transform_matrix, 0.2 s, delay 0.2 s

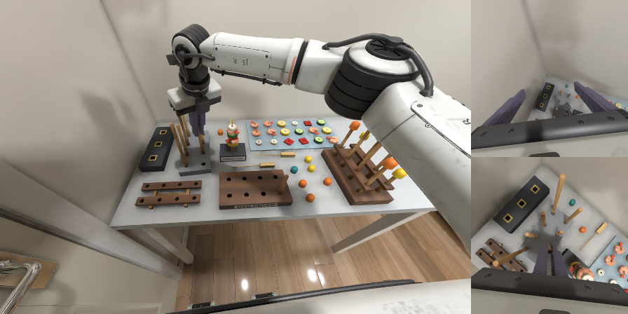R 582 68 129, 24 14 -96, 50 -86 0, 9. L 611 156 483, 52 24 -82, 42 -91 0, 128. Camera 149 -9 459, 67 -8 -74, -11 -99 0
right matrix: 0.831 0.502 0.239 0.582 0.482 -0.865 0.141 0.068 0.277 -0.002 -0.961 0.129; gripper: 0.009
left matrix: 0.742 0.424 0.519 0.611 0.346 -0.906 0.245 0.156 0.574 -0.002 -0.819 0.483; gripper: 0.128

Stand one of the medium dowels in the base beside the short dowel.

right matrix: 0.831 0.502 0.239 0.582 0.482 -0.865 0.141 0.067 0.277 -0.002 -0.961 0.146; gripper: 0.000
left matrix: 0.742 0.424 0.519 0.611 0.346 -0.906 0.245 0.155 0.574 -0.002 -0.819 0.483
